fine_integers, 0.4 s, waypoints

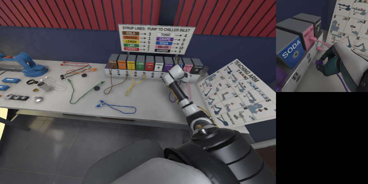R 457 -612 90, 47 -26 -84, -44 -90 3, 3, tips 17 33 124, 16 56 126, 6 45 62, -10 43 55, -22 42 51. Base. Head -25 48. Camera 78 -39 600, 58 -28 -76, -42 -91 1
45672,-61247,9034,28012,-6328,8107,277,1727,3289,12403,1598,5591,12591,634,4540,6235,-1003,4309,5531,-2195,4162,5059,0,0,0,-4364,8380

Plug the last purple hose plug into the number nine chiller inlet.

45949,-63438,4031,27750,-7639,8122,0,1929,6700,10792,2316,2008,10595,631,4517,6164,-1019,4338,5511,-2156,4160,5058,-4,1,2,-4357,8380
